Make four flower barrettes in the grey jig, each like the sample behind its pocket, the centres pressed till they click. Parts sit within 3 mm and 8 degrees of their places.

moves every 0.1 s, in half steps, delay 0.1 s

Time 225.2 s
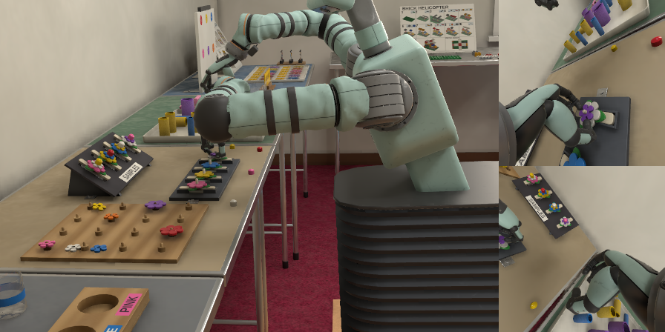C516 R474574694500600500400500496018t514518590i514560591m506536562e556533742 L470605648498600502566502425013t515479591i515444592m505463556e481562555

Lt499500500i499498500m500501503
hold
L501494498t500499500
L501488498m500500502
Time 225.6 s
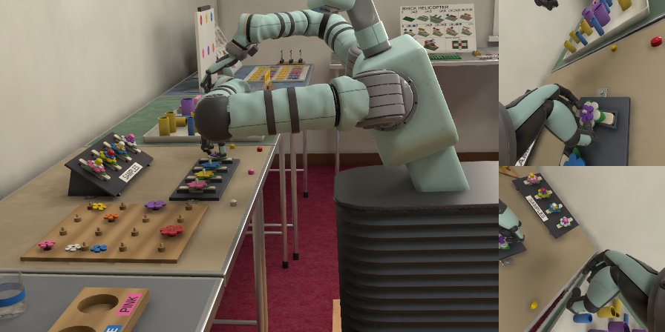C516 R474574694500600500400500496018t514518590i514560591m506536562e556533742 L470605648498600502566502425016t514481591i514442592m505463558e481562555

L503482497m500500503
L502478494t500502500i500497500
L492476483499502502500t500503500m500500502
L480476467501506504500i500497500
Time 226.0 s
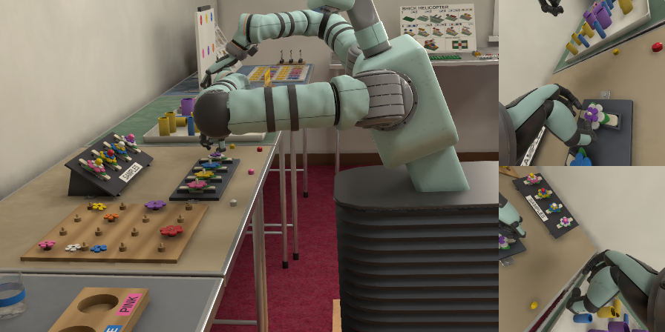C516 R474574694500600500400500496018t514518590i514560591m506536562e556533742 L470601647498600502566503425016t514481591i514441592m505464561e481559554

L466482445501510504500
L453490424500512506500
L444496410502514509500e520498414
L438500402501516511500e527500412
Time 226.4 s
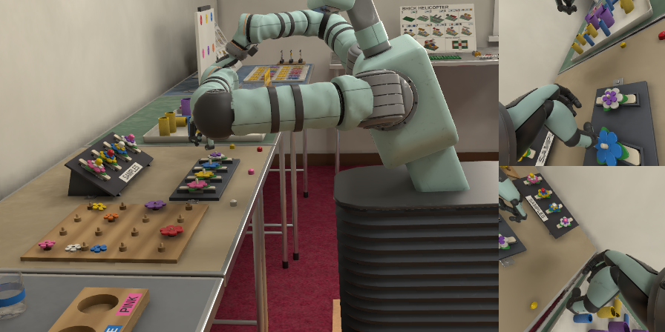C516 R474574694500600500400500496018t514518590i514560591m506536562e556533742 L462597636494600502560505421020t514483591i514438592m505464562e482558542

L437500399499516510500
L435502399500516508500
L434502401501518511500
L434502401499518510500
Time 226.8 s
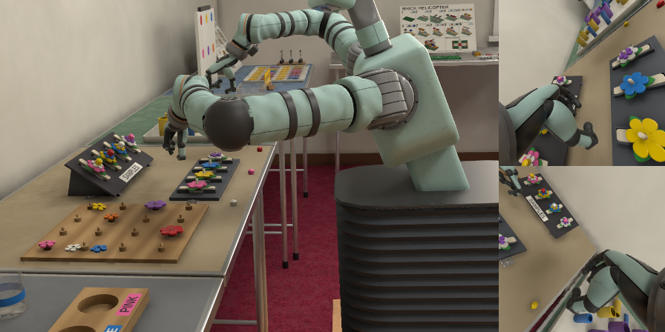C516 R474574694500600500400500496018t514518590i514560591m506536562e556532742 L447597614488599504549510414020t514483591i514438592m505464562e489558522

L435502399499516510500
L437502399499516510500
L437504399499518510500
L438508402501518513500
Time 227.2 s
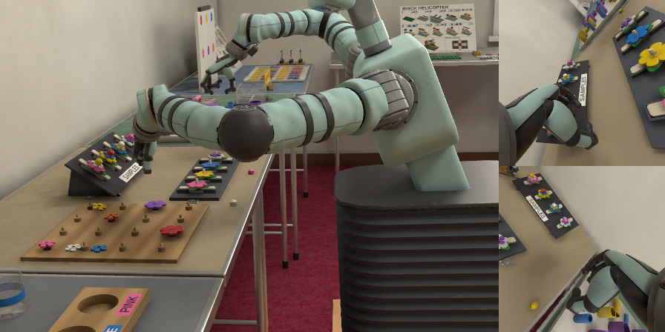C516 R474574694500600500400500496018t514518590i514560591m506536562e556532742 L432597592481598507537513408020t514483591i514438592m505464562e495560512

L442512409501514511500
L448514419500512508500
L463516440498510508500
L477518463498508506500
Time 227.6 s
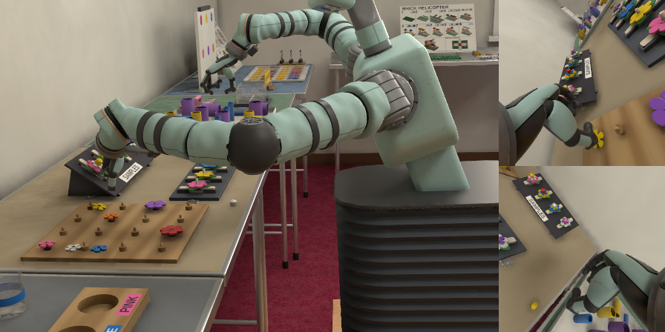C516 R474574694500600500400500496018t514518590i514560591m506536562e556532742 L419599572475596511525517405020t514483591i514438592m505464562e497565510

L488512482
hold
hold
hold
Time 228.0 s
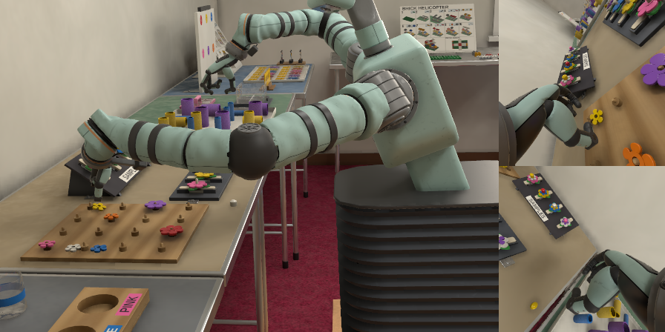C516 R473574694500600500400500496018t514518590i514560591m506536562e556532742 L415601566474596511521517404020t514483591i514438592m505464562e497567511

L504500499
hold
L499510502499500502500
L494526507501498504500
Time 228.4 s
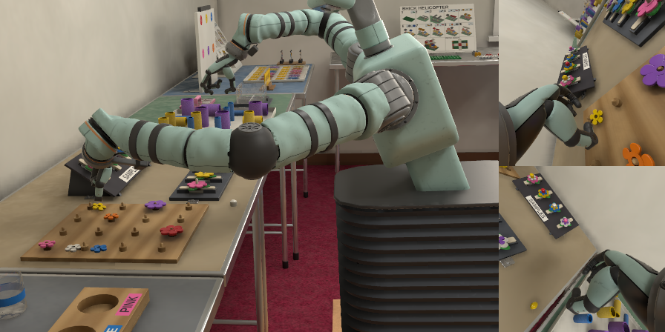C516 R474574694500600500400500496018t514518590i514560591m506536562e556532742 L415601566473596511521517404020t514483591i514438592m505464562e497567511

L492534508501496504500
L492536506
L495526503t500495500i500505500
L499510504
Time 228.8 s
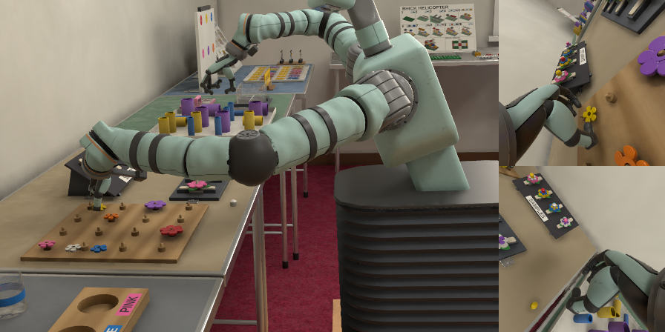C516 R473574694500600500400500496018t514518590i514560591m506536562e556532742 L413607568471595511522518404020t514483591i514438592m505464562e496571513

L501502502i500505500
Lt500498500i501505500
Li501505500
Lt500498500i500505500
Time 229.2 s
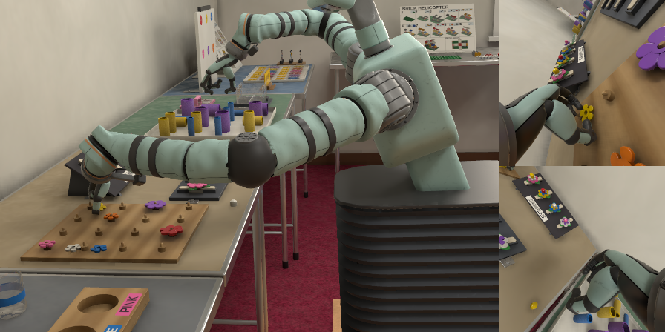C516 R474574694500600500400500496018t514518590i514560591m506536562e556532742 L412609568471595511522518404012t514478591i514444592m505464562e496572513

Lt500497500i500503500
Lt500500499i500502499
Lt500498498i501504497m500500499
Lt500495497i501506496m500500497
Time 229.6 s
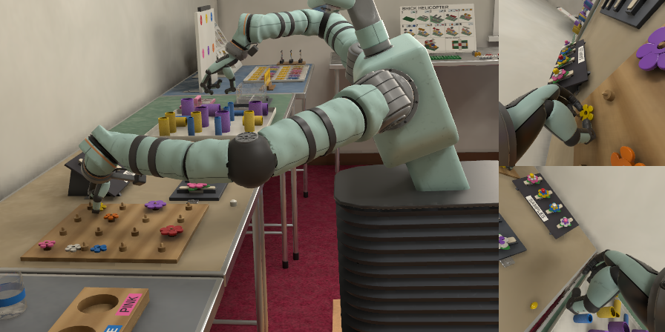C516 R474574694500600500400500496018t514518590i514560591m506536562e556532742 L412609568471595511522518404010t514478591i515447592m505464562e496572513

Lt501495498i501505498
Lt501494498i501506498m500500497
Lm500500497
hold
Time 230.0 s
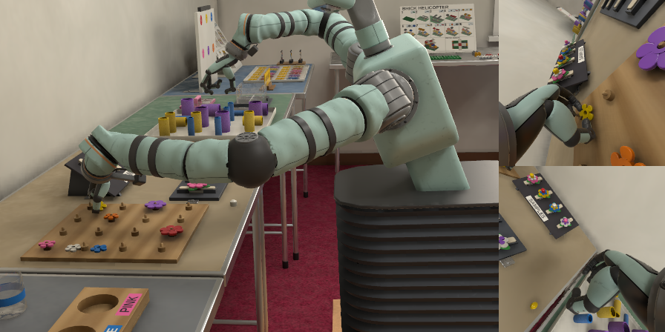C516 R474574694500600500400500496018t514518590i514560591m506536562e556532742 L412609568471595511522518404009t514477591i515448591m505464559e496572513

L502498501i501506498m500500497
L502490501
L500484500499500498500
L498482501498500493500m500499498
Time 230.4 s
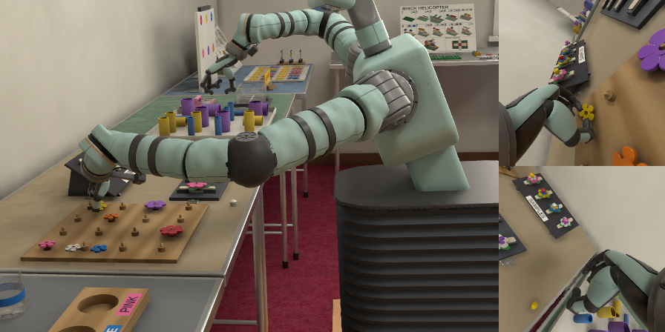C516 R473574694500600500400500496018t514518590i514560591m506536562e556532742 L412608568471595511522517404008t514477591i515448591m505464555e496571513

L493486502496500486500
L487492503491500479500
L484498506491500475500
L484500506491500475500
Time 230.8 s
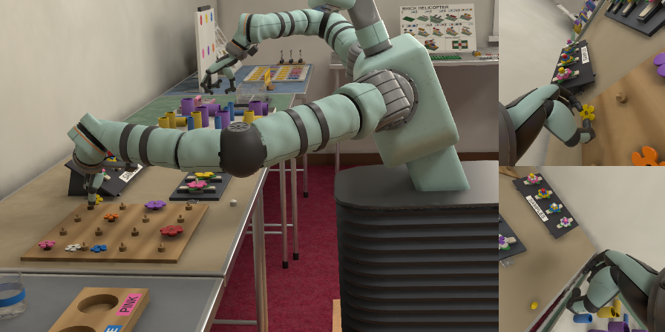C516 R474573694500600500400500496018t514518590i514560591m506536562e556532742 L410605568481598507523511403009t514477591i515449591m505463553e491568520

L487498503491500479500
L493498502492500483500
L499500502494500490500
hold
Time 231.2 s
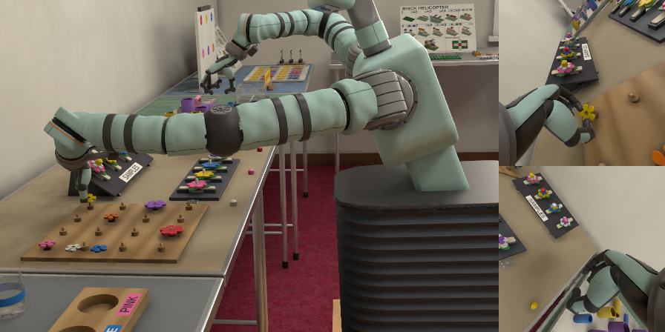C516 R473574694500600500400500496018t514518590i514560591m506536562e556532742 L407604569499600502524502403009t514477591i515449591m505463553e484563537

Lt500494496i500504499m500500499
hold
hold
hold
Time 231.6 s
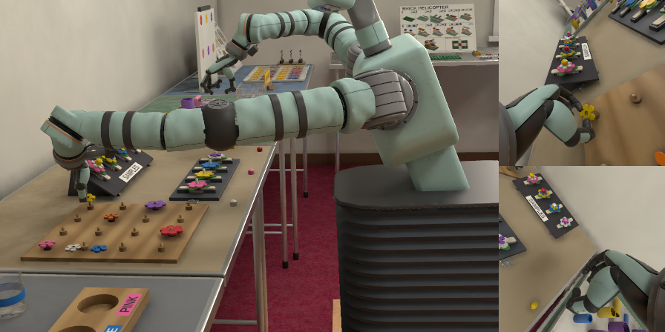C516 R474574694500600500400500496018t514518590i514560591m506536562e556532742 L407605569500600500524500403009t514476591i515448591m506463553e483562540

L506502502488498499500
L506502502478500496500
L508502502476500495500
L510504503478500498500
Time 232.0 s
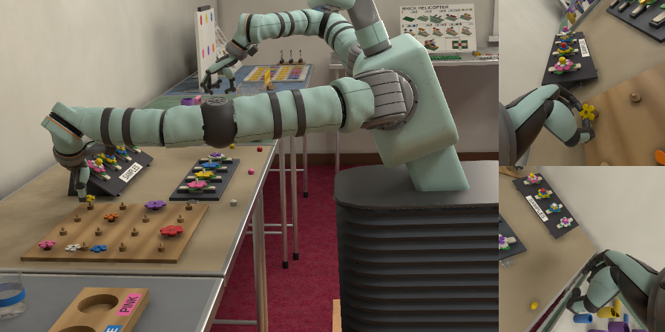C516 R474574694500600500400500496018t514518590i514560591m506536562e556532742 L407605569502600492524492403009t514476591i515448592m506463552e482560543

L508508502486500498500
L506510500t501496498i501504499
L508510500t500499499i500502499
L508510500t500501500i500499500
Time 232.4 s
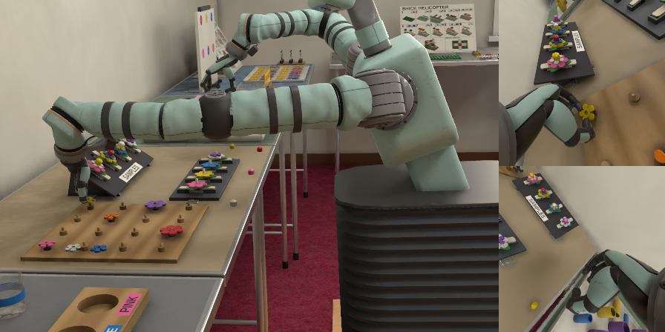C516 R474574694500600500400500496018t514518590i514560591m506536562e556532742 L407606569504598482524481405009t514476591i515447592m506463552e481559548

Lt500501500
Lt500502500i500498500
L509502498t499505500i499494500m500501503
Lt499503500m500501506
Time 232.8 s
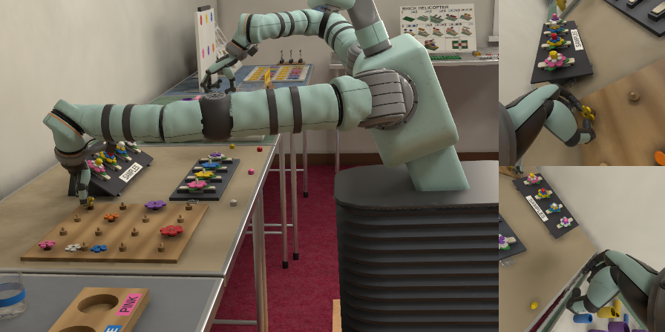C516 R474574694500600500400500496018t514518590i514560591m506536562e556532742 L407607569504598481524481405011t514478591i515446592m506463552e481560548

Lm500501506
Lm500500505
Lm500500504
hold
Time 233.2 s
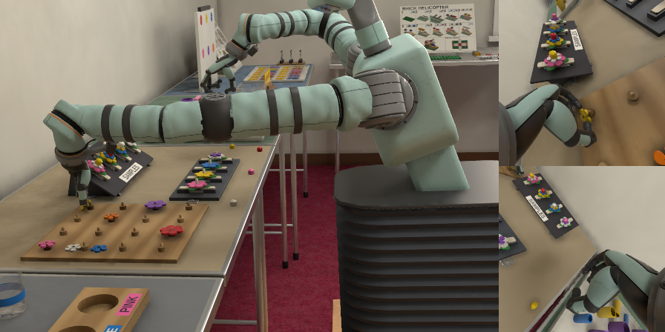C516 R474574694500600500400500496018t514518590i514560591m506536562e556532742 L407608569504598481524481405016t513481591i514441592m506464559e481560547

Lm500500502
hold
L506484500t500503500i500497500
L506456500
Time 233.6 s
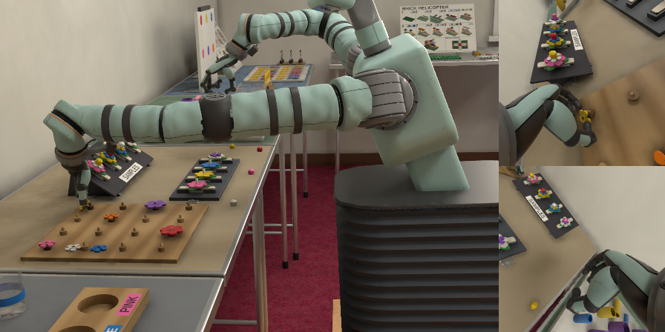C516 R474574694500600500400500496018t514518590i514560591m506536562e556532742 L407607569504598481524481405016t513481591i514441592m506464562e481560547

L510452501
L511476499
hold
hold
